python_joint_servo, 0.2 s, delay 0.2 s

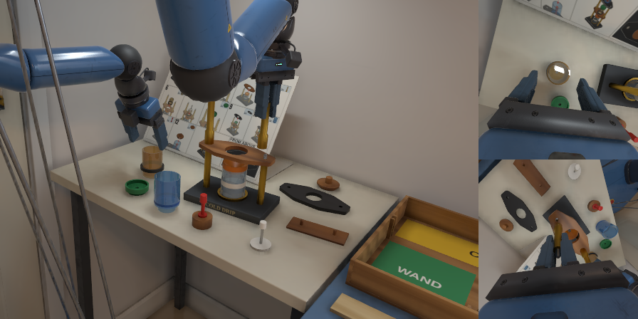R joints -13 18 92 0 -110 -57, 530 -112 239, 0 0 -100, -94 35 0, 15. L joints -9 -7 95 -7 -67 -160, 470 181 104, 38 6 -92, 16 -99 0, 78. Torso joints 817. Base. Camera -289 -592 540, 76 50 -40, 58 -81 8
right.servo_j([-0.228, 0.322, 1.599, 0.000, -1.919, -0.987])
right.gripper.move(0.015)
left.servo_j([-0.158, -0.124, 1.666, -0.130, -1.166, -2.793])
left.gripper.move(0.078)
torso.move(0.817)
base.move(0.000, 0.000, 0.000)

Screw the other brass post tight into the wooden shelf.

right.servo_j([-0.223, 0.317, 1.605, 0.001, -1.918, -0.988])
right.gripper.move(0.000)
left.servo_j([-0.158, -0.125, 1.667, -0.130, -1.166, -2.793])
